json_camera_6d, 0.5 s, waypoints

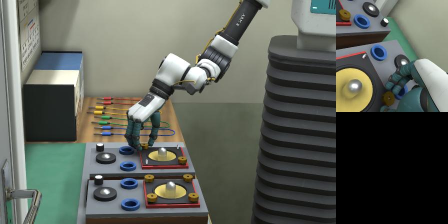R -66 88 1432, -5 94 35, -78 18 -59, 28, tips 15 25 124, 24 68 125, 6 68 125, -10 40 62, -22 39 56. Base. Camera 697, 4 -94 -34
{"arm": {"position": [-0.066, 0.088, 1.432], "rotation": [0.620, 0.299, -0.726, -0.783, 0.180, -0.595], "gripper": 0.028, "thumb": [0.015, 0.025, 0.124], "index": [0.024, 0.068, 0.125], "middle": [0.006, 0.068, 0.125], "ring": [-0.010, 0.040, 0.062], "little": [-0.022, 0.039, 0.056]}, "base": [0.000, 0.000, 0.000]}

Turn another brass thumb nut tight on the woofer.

{"arm": {"position": [-0.065, 0.087, 1.431], "rotation": [0.998, 0.027, 0.051, 0.039, 0.339, -0.940], "gripper": 0.028, "thumb": [0.015, 0.025, 0.124], "index": [0.024, 0.068, 0.125], "middle": [0.006, 0.069, 0.125], "ring": [-0.010, 0.040, 0.066], "little": [-0.021, 0.039, 0.059]}, "base": [0.000, 0.000, 0.000]}
